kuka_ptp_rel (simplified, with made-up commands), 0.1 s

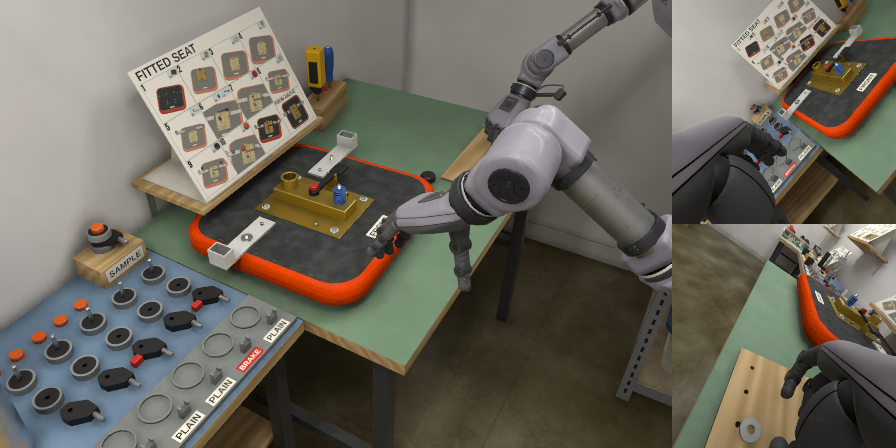R joints -46 52 108 80 -27 -57, 209 -404 48, 2 3 -100, 73 69 3, 22, tips 15 21 108, 23 72 110, 5 43 74, -11 40 66, -27 38 59. L joints 10 36 124 52 -89 -18, 475 325 325, 6 6 -100, -74 67 0, 96, tips 15 12 123, 26 -105 124, 5 -106 125, -16 -106 122, -40 -102 103. Torso joints 578. Base. Camera 559 961 893, 5 -78 -62, -100 -4 -3

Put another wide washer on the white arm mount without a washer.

R: PTP_REL {A1 0.89, A2 -1.43, A3 -0.80, A4 -0.28, A5 -1.04, A6 -0.96}
R: GRIP(21.8)
L: PTP_REL {A1 -0.01, A2 0.12, A3 0.01, A4 0.08, A5 0.04, A6 0.04}
